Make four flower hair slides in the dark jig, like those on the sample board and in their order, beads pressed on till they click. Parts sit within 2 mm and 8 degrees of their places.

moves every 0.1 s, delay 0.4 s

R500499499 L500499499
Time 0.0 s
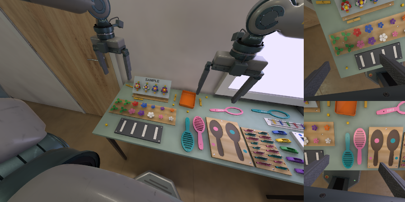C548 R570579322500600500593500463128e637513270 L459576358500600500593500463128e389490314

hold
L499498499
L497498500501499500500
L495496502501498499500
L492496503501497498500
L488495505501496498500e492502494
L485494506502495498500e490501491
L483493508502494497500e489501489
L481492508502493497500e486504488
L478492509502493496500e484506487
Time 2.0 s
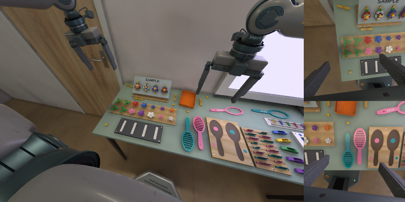C548 R570579322500600500593500463128e637513270 L437571368515599508598486486128e369499298

L467511508501492492500e479532488
L468515508501493492500e480534489
L470519508501494492500e481538492
L473522509501495493500e483540495
L476526509500496493500e486542499
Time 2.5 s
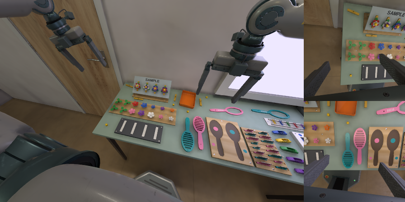C548 R570579322500600500593500463128e637513270 L422573372526596512597474499128e358511291

L481529509500498494500e489543503
L485531510499499494500e492544507
L491533511499500495500e495546512
L496534511499501495500e498546515
L503534513500503496500e501546519
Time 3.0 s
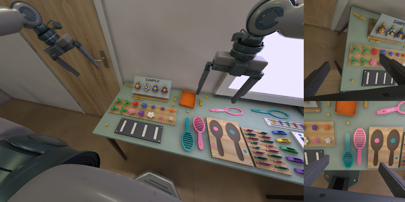C548 R570579322500600500593500463128e638513270 L411582377536592515592462506128e351528288

L508534514500504497500e504543522
L514532515500506497500
L518531516499506498500
L522529517500507499500e514536532
L526526518500508500500e517531534
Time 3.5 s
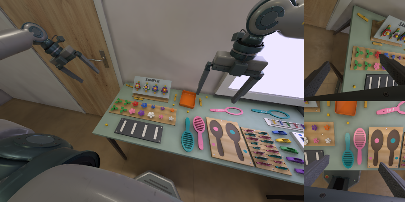C548 R570579322500600500593500463128e638513270 L408595381543589514589456506128e350542291

L529522519501509500500e520525535
L532518520501509501500e522518536
L534515520501510502500e525514538
L534511520502510504500e526509537
L533509519502510505500e527506536
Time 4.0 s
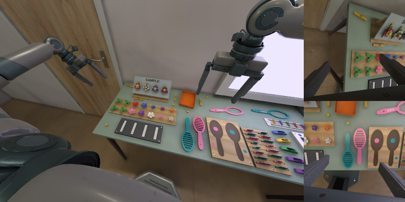C548 R570579322500600500593500463128e638513269 L415609388547588509588453498128e354557302

L532506519502510505500e528503535
L530503518502510506500e529501534
L529501517502510507500e530496534
L526499516502510508500e530493532
L524497515502509509500e530488531
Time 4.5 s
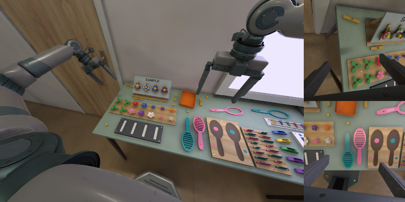C548 R570579322500600500593500463128e638513269 L429615398544590503589457484128e366563319

L520495514502509510500e530486529
L517493513502508511500e529486526
L514492512502508511500e529485525
L512491511501507511500e528484523
L509489510501507511500e528482520
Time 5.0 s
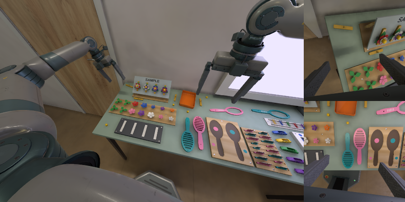C548 R570579322500600500593500463128e637513269 L440616405535594499589466470128e378559331

L507488509501506511500e526482518
L504487508502505511500e523481515
L503487508502504510500e522484514
L502487507502503509500e520484512
L501487506501503508500e519487511
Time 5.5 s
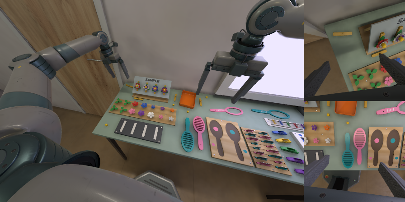C548 R570579322500600500593500463128e637513269 L445613410520598498589481460128e388552340

L500488505501502508500e518487510
L499490504501502507500e515490508
L500491503501501505500e512492506
L500493501501501504500e509494504
hold
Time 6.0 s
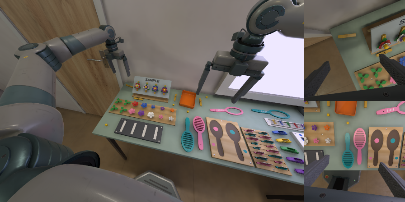C548 R570579322500600500593500463128e637513269 L446609414508600499589493455128e394547343

L500496500
hold
hold
hold
hold
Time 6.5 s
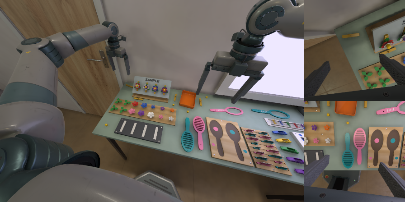C548 R570579322500600500593500463128e637513269 L446606415500600500588500453128e397543345

hold
L501498498
L502497497
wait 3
L502507502500500500462
L504517508
L507533516
